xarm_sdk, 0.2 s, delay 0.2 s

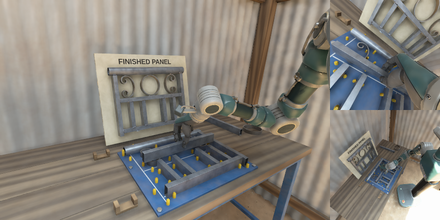R 446 -187 72, 1 0 -100, 82 -58 1, 12, tips 15 33 124, 24 60 126, 6 60 126, -10 43 56, -22 42 50. Base. Camera 265 415 400, 37 -88 -30, -92 -40 3
arm.set_servo_cartesian([445.7, -186.9, 71.8, 179.7, -0.1, 54.6])
arm.set_gripper_position(106)
arm.move_thumb(15.1, 32.8, 124.2)
arm.move_index(23.5, 59.7, 125.5)
arm.move_middle(5.9, 59.9, 125.6)
arm.move_ring(-9.9, 43.0, 55.6)
arm.move_little(-21.8, 41.6, 50.5)
base.move(0.0, 0.0, 0.0)

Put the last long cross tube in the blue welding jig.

arm.set_servo_cartesian([437.5, -184.5, 66.8, 179.5, -1.1, 55.0])
arm.set_gripper_position(2)
arm.move_thumb(17.2, 55.4, 115.5)
arm.move_index(21.4, 48.9, 122.1)
arm.move_middle(5.3, 48.8, 120.6)
arm.move_ring(-10.2, 42.4, 55.8)
arm.move_little(-21.1, 40.8, 51.0)
base.move(-0.1, -0.1, 0.0)
